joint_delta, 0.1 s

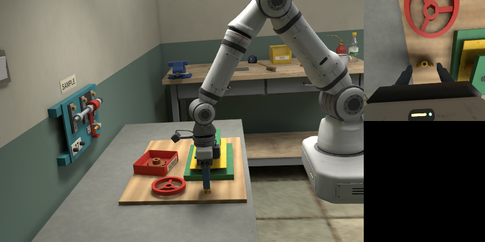R joints -18 31 119 0 30 16, 494 143 59, 0 0 -100, 4 -100 0, 64. Torso joints 509. Base. Camera 389 1242 589, 15 -95 -29, -99 -13 -8

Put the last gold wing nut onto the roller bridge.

R500520501500479500500 B500500500
